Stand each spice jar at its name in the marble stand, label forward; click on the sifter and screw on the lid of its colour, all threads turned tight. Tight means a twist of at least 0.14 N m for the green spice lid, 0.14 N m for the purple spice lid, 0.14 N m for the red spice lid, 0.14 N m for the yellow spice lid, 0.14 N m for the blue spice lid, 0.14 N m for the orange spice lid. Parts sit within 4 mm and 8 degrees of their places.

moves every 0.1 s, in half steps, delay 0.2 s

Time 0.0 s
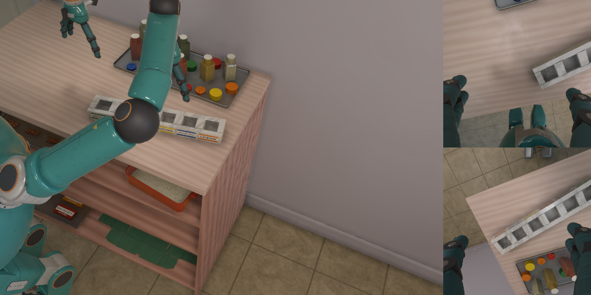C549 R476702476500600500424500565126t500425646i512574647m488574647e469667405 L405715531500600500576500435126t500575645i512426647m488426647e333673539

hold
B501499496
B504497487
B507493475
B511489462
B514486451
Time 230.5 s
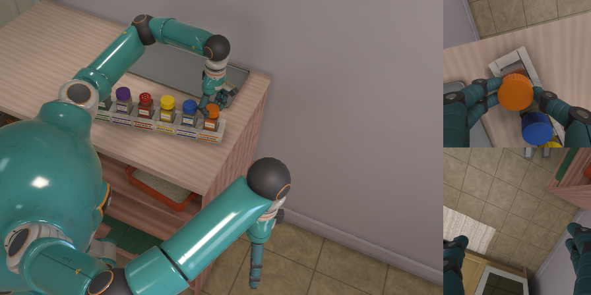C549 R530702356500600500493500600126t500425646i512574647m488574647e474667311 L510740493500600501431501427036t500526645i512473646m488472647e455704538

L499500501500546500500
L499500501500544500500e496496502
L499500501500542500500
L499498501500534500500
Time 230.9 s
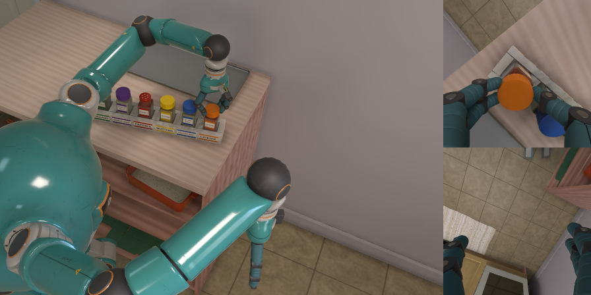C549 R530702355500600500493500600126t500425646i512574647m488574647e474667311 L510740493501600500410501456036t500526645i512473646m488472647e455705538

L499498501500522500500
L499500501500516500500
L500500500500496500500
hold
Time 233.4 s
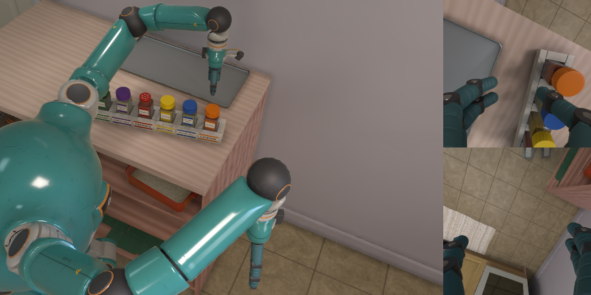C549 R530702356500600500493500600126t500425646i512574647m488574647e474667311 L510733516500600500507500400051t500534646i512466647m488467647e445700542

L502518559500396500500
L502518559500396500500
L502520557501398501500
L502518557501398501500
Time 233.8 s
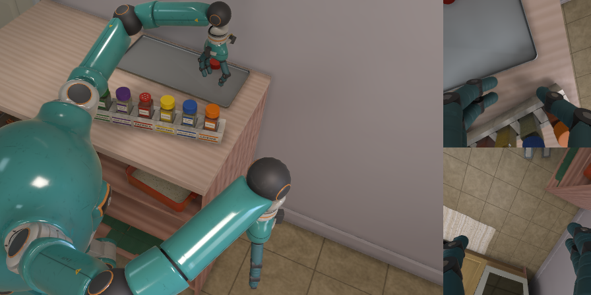C549 R530702356500600500493500600126t500425646i512574647m488574647e474667311 L510737529500600500576500435051t500534646i512466647m488467647e440700543

L502518559500398500500
L502518559500398500500
L501520558500398500500e497496500
L502520557500398500500
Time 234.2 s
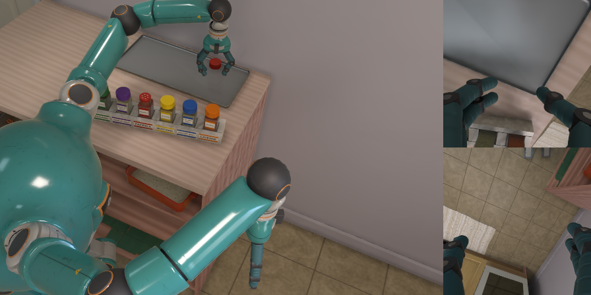C549 R530702355500600500493500600126t500425646i512574647m488574647e474667311 L511741542500600500600500507051t500534646i512466647m488467647e439701544

L502518557500396500500
L502520557501396501500
L502520559501398501500
L502518559500398500500
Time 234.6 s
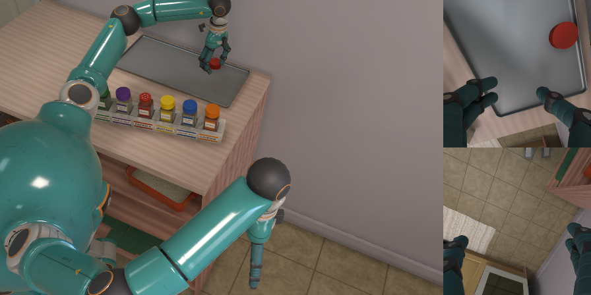C549 R530702355500600500493500600126t500425646i512574647m488574647e474667311 L511745555500600499565501576051t500534646i512466647m488467647e439701544

L502518559501398499500
L502518557501398501500
L502518557501398501500
L503518555501402499500
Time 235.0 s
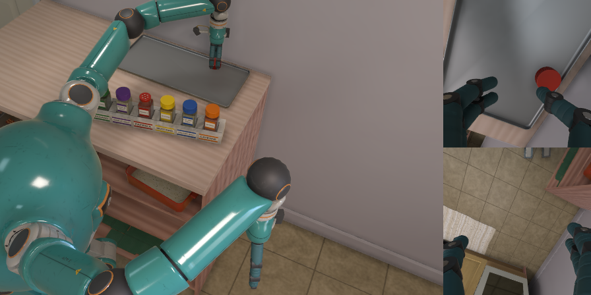C549 R530702356500600500493500600126t500425646i512574647m488574647e474667311 L511749568500600499493501600051t500534646i512466647m488467647e442703544

L502514542501424499500
L500510530501448501500
L501504514500472500500
hold
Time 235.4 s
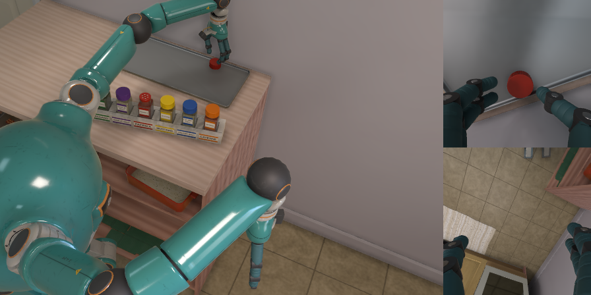C549 R530702356500600500493500600126t500425646i512574647m488574647e474667311 L511753579500600499430500571051t500534646i512466647m488467647e448706542

hold
L500500500
hold
hold
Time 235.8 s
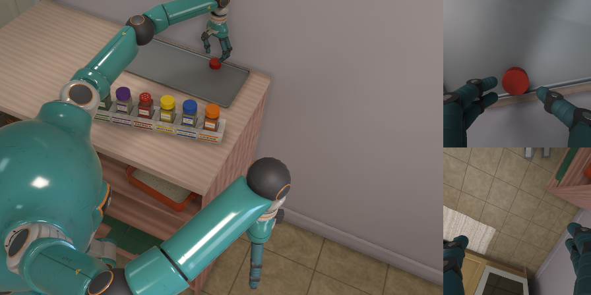C549 R530702356500600500493500600126t500425646i512574647m488574647e474667311 L511754581500600499422500562051t500534646i512466647m488467647e450707541

L501510501501500501500
L503522503
L503532503
L501534501
L501530501
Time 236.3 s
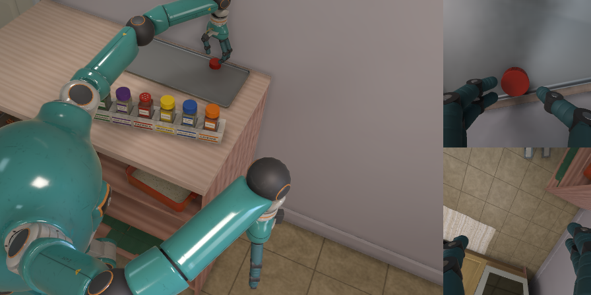C549 R530702355500600500493500600126t500425646i512574647m488574647e474667311 L512756581499600500422499562051t500534646i512466647m488467647e450708541

L500522500
L500512500
hold
hold
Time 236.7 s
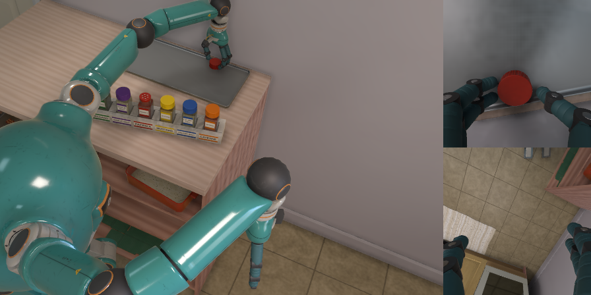C549 R530702356500600500493500600126t500425646i512574647m488574647e474667311 L512763582499600500422499562051t500534646i512466647m488467647e450710542

Lt500496500i500504500m500505500
Lt500495500i500505500
Lt500495500i500505500m500505500
Lt500495500i500505500m500506500
Lt500495500i500505500m500506500
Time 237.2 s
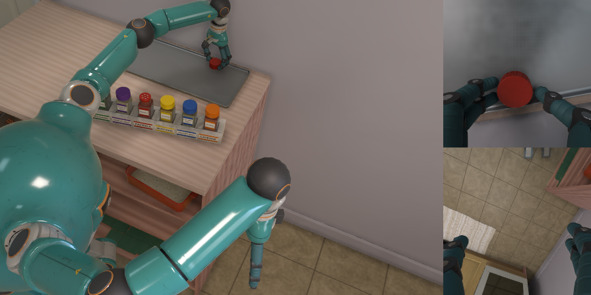C549 R530702356500600500493500600126t500425646i512574647m488574647e474667311 L512763582499600500422499562045t500532646i512469647m488470647e449710542

Lt500499500i500501500m500506500
Lt500496499i500503499m500503499
Lt500488497i500509498m500508498
Lt500480494i500514496m500513496
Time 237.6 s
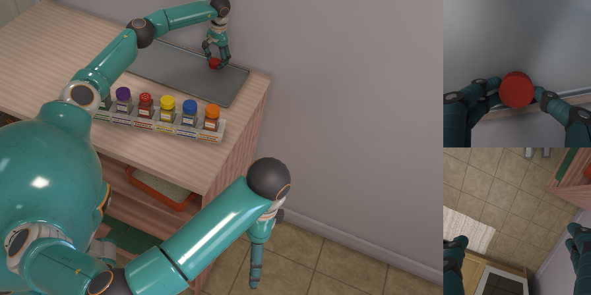C549 R530702356500600500493500600126t500425646i512574647m488574647e474667311 L512763582499600500422499562039t500529646i512472647m488474647e449710542

Lt500479493i500515496m500515495
Lt500479493i500517496m500516495
Li500517495
hold
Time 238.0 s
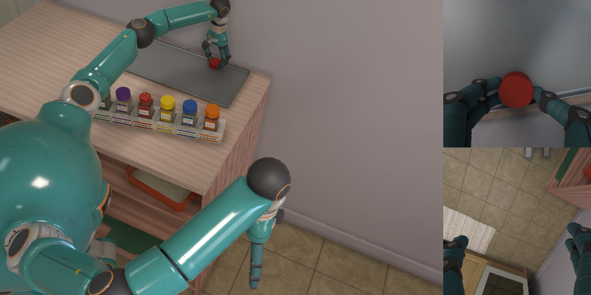C549 R530702356500600500493500600126t500425646i512574647m488574647e474667311 L512763582499600500422499562036t500526645i512473647m488475647e449710542

Lm500516495
hold
L500498497
L491484486
L481468474500502500500
L463458452500506500500
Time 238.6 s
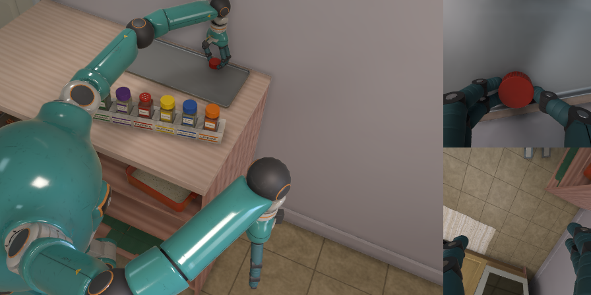C549 R530702356500600500493500600126t500425646i512574647m488574647e474667311 L512763581499600500422499562035t500527645i512473647m488475647e449710542

L449454431500506500500
L439454419500506500500
L434458412497508500500
L433458408497508500500
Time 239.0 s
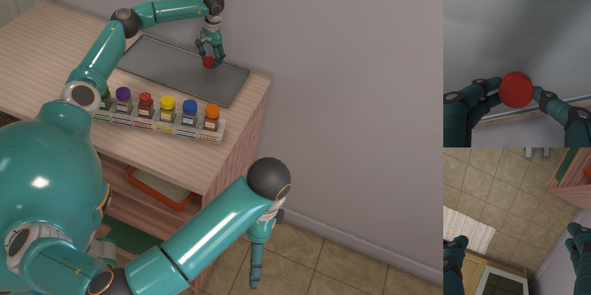C549 R530702356500600500493500600126t500425646i512574647m488574647e474667311 L505754571499600501424499565035t500527645i512473647m488475647e435703546

L433460405497508500500
L430458402497508500500e429470491
L430458402499508501500
L430460402497508500500
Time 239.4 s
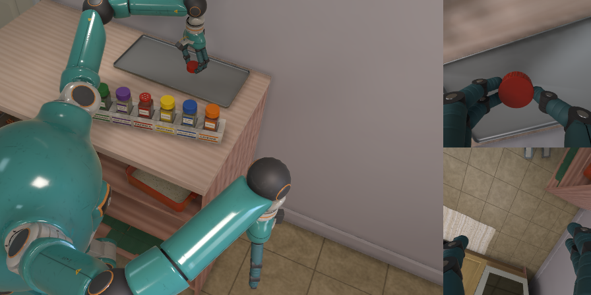C549 R530702356500600500493500600126t500425646i512574647m488574647e474667311 L490745551500600502428499569035t500527645i512473647m488475647e416693545

L428460401497510500500
L430460402499510501500
L430464402499508501500
L431470403497508500500e466502493
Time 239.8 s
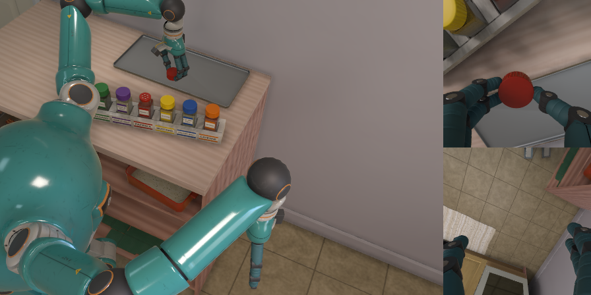C549 R530702356500600500493500600126t500425646i512574647m488574647e474667311 L475736530500600502433499574035t500527645i512473647m488475647e402688542

L437480412497508500500
L454496435
L472510460496504502500
L488510481
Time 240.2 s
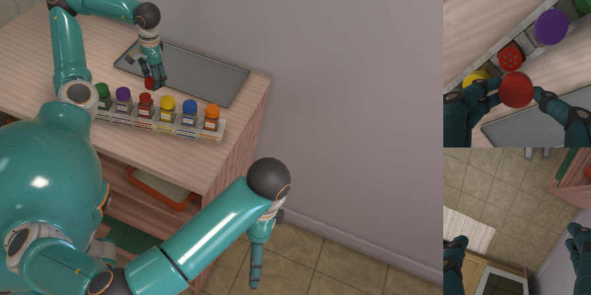C549 R530702355500600500493500600126t500425646i512574647m488574647e474667311 L460730509501600503437498578035t500527645i512473647m488475647e394687540

L497502494499500501500
hold
hold
L500500500
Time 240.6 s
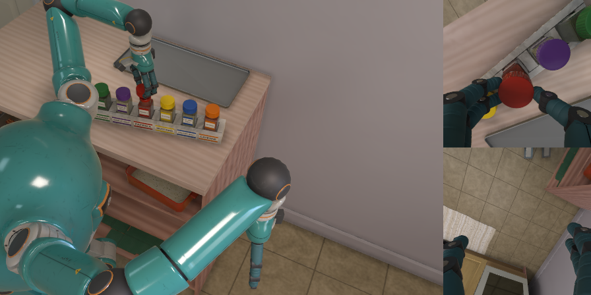C549 R530702356500600500493500600126t500425646i512574647m488574647e474667311 L456732503500600502438499579035t500527645i512473647m488475647e392687539

hold
L500502500500498500500
L501504501500488500500
L504510501500478500500
L504520501500480500500
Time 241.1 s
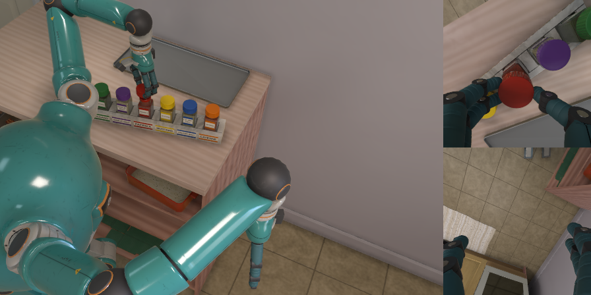C549 R530702356500600500493500600126t500425646i512574647m488574647e474667311 L456732503500600501437499577035t500527645i512473647m488475647e392687539

L503530503500486500500
L501528501e493502499
L500518500e496506502
L500508500e497502500
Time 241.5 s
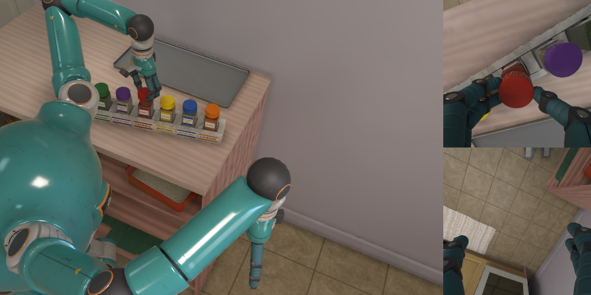C549 R530702356500600500493500600126t500425646i512574647m488574647e474667311 L457737504499600501427499568035t500527645i512473647m488475647e392686538

Le499500501
hold
hold
L500504500500528500500
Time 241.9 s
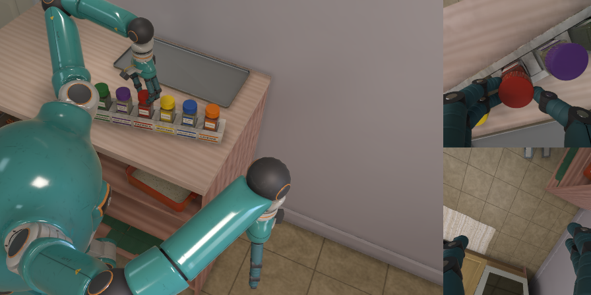C549 R530702356500600500493500600126t500425646i512574647m488574647e474667311 L457739504500600501427499568035t500527645i512473647m488475647e391687539

L501506501500558500500
L501504501500584500500
L501504501500604500500e509520511
L500506500500612500500
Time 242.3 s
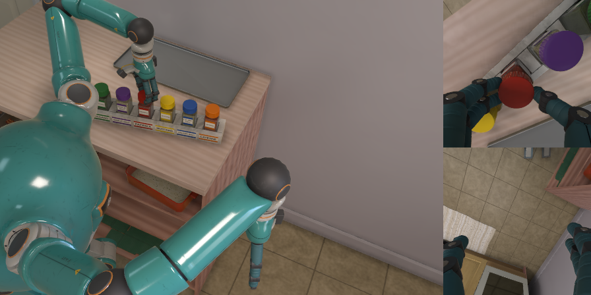C549 R530702355500600500493500600126t500425646i512574647m488574647e474667311 L457739504500600501450499587035t500527645i512473646m488475647e392687539

L500506500500612500500
L500504500501614501500e512516511
L500504500501614501500
L500506500500614500500
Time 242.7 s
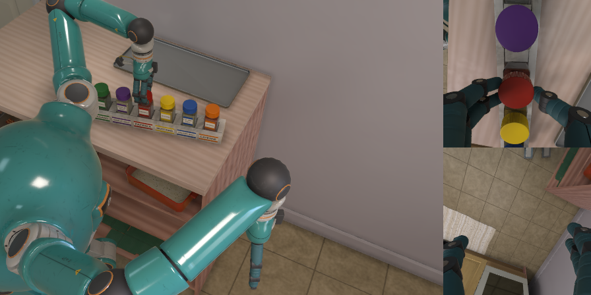C549 R530702355500600500493500600126t500425646i512574647m488574647e474667311 L457739504500600501530499595035t500526645i512473646m488475647e393691541

L499506501500612500500e506514505
L499504501500612500500
L500506503501614501500
L500506503501614501500e505510507
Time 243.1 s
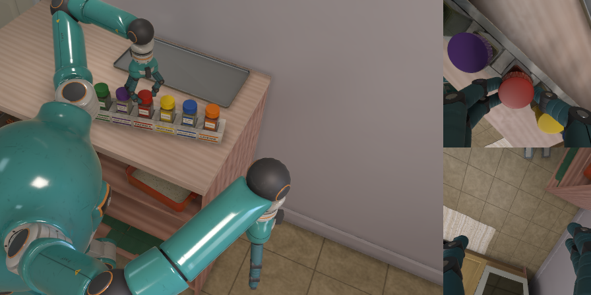C549 R530702355500600500493500600126t500425646i512574647m488574647e474667311 L457739503500600501592499540035t500527645i512473646m488475647e395694543

L499506501500614500500
L499506501500614500500e503514506
L500506503500614500500
L500506503500612500500
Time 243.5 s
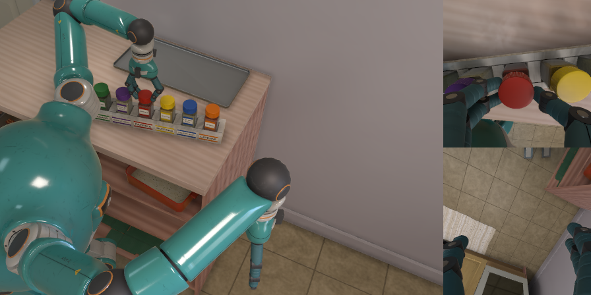C549 R530702355500600500493500600126t500425646i512574647m488574647e474667311 L457739503500600501590500457035t500527645i512473646m488475646e396696544

L500506503500614500500
L500506503500614500500e504512504
L500506503501612499500
L501506501501614499500
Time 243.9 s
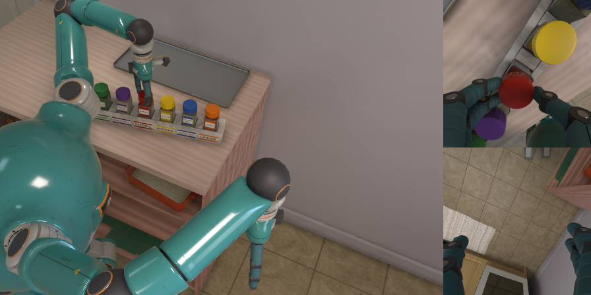C549 R530702355500600500493500600126t500425646i512574647m488574647e474667311 L457739504500600501527501404035t500527645i512473646m488475646e397698544

L500506503501614501500e506510503
L500506503501614501500
L502506504500612500500
L502506504500612500500e503510503
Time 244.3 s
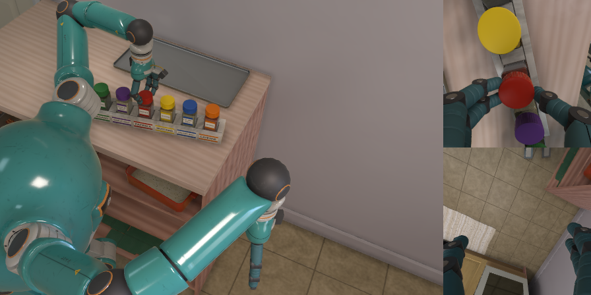C549 R530702355500600500493500600126t500425646i512574647m488574647e474667311 L456740504500600501445501417035t500527645i512473646m488475646e398700545

L501506501500614500500
L501506501500614500500
L501504501500610500500e506510503
L501504501500594500500
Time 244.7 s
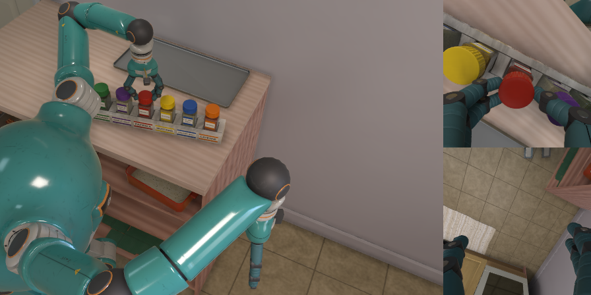C549 R530702355500600500493500600126t500425646i512574647m488574647e474667311 L456740504500600501401500487035t500527645i512473646m488475646e398702546

L501506501500574500500
L501504501500542500500
hold
hold
